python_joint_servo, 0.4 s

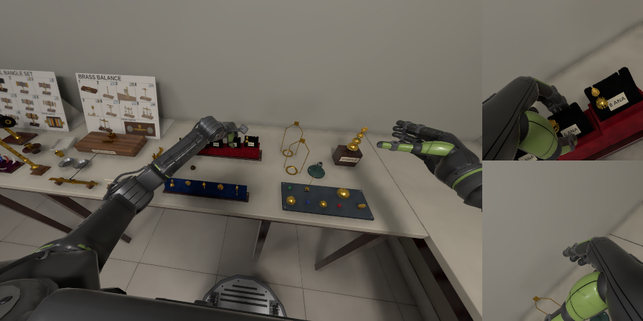R joints -4 46 32 137 51 -57 95, 452 -323 310, 68 70 -20, 72 -70 0, 96, tips 15 -12 123, 21 106 124, 4 106 125, -13 107 122, -28 104 102. L joints 53 23 -48 82 26 -63 44, 655 103 80, 20 -15 -97, -98 3 -21, 30, tips 15 -25 124, 24 -69 126, 6 -69 126, -10 -40 66, -22 -39 60. Torso joints 443. Base. Camera 102 7 552, 68 8 -73, 11 -99 0
right.servo_j([-0.065, 0.800, 0.550, 2.393, 0.893, -1.000, 1.666])
right.gripper.move(0.096)
right.move_thumb(0.015, -0.012, 0.123)
right.move_index(0.021, 0.106, 0.124)
right.move_middle(0.004, 0.106, 0.125)
right.move_ring(-0.013, 0.107, 0.122)
right.move_little(-0.028, 0.104, 0.102)
left.servo_j([0.933, 0.394, -0.844, 1.431, 0.453, -1.104, 0.768])
left.gripper.move(0.030)
left.move_thumb(0.015, -0.025, 0.124)
left.move_index(0.024, -0.069, 0.126)
left.move_middle(0.006, -0.069, 0.126)
left.move_ring(-0.010, -0.040, 0.066)
left.move_little(-0.022, -0.039, 0.060)
torso.move(0.443)
base.move(0.000, 0.000, 0.000)

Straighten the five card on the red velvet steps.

left.servo_j([0.990, 0.395, -0.820, 1.443, 0.497, -1.168, 0.742])
left.move_little(-0.021, -0.039, 0.060)
